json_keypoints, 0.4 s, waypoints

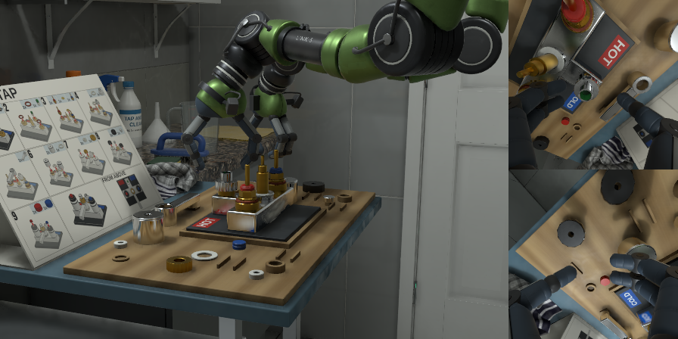R 548 -235 91, 0 0 -100, -85 53 0, 38, tips 0 -28 130, 12 27 131, -12 27 130. L 551 9 121, 0 0 -100, 84 54 0, 65, tips 0 39 141, 12 -41 141, -12 -44 141. Base. Camera 54 1174 379, 34 -92 -21, -94 -35 0
{"right": {"points": [548.0, -235.3, 211.2, 572.5, -250.4, 91.2, 523.5, -219.6, 91.3], "thumb": [0.0, -28.0, 129.6], "index": [11.5, 27.1, 130.5], "middle": [-11.5, 26.7, 130.4]}, "left": {"points": [551.2, 8.8, 240.8, 587.1, 31.5, 120.9, 515.7, -13.9, 120.7], "thumb": [0.0, 39.1, 140.6], "index": [11.5, -41.1, 141.0], "middle": [-11.5, -44.0, 141.1]}, "base": [0.0, 0.0, 0.000]}

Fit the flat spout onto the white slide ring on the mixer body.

{"right": {"points": [598.6, -121.8, 200.1, 626.7, -112.4, 80.3, 571.0, -97.5, 82.3], "thumb": [0.0, -28.6, 129.2], "index": [11.5, 26.9, 130.4], "middle": [-11.5, 26.4, 130.3]}, "left": {"points": [588.9, 80.0, 236.7, 607.6, 119.2, 116.8, 569.3, 42.0, 116.5], "thumb": [0.0, 42.0, 140.8], "index": [11.5, -41.7, 142.4], "middle": [-11.5, -41.2, 142.3]}, "base": [0.1, -0.3, -0.001]}
